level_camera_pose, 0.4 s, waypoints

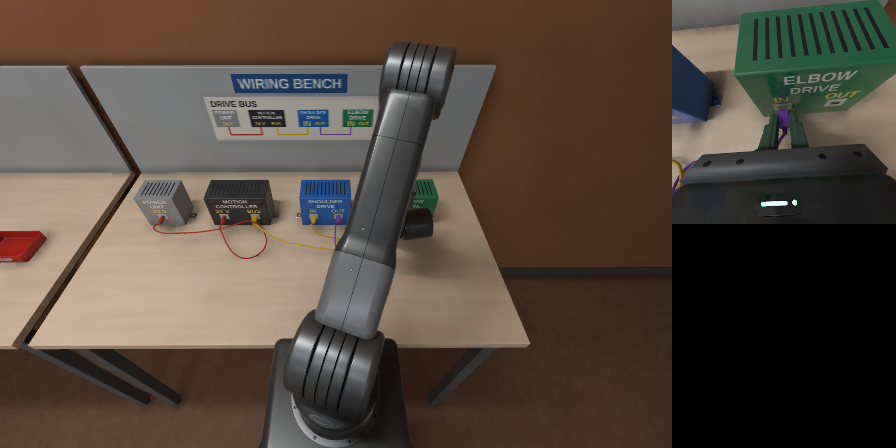R 197 721 664, 1 71 71, 100 -1 0, 14. Base. Head 0 48. Camera 777, 0 74 67, 100 0 0
R549680416501571571600499500014 B500500500 E500500

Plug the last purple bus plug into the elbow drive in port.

R549681417501565576600499500000 E504498
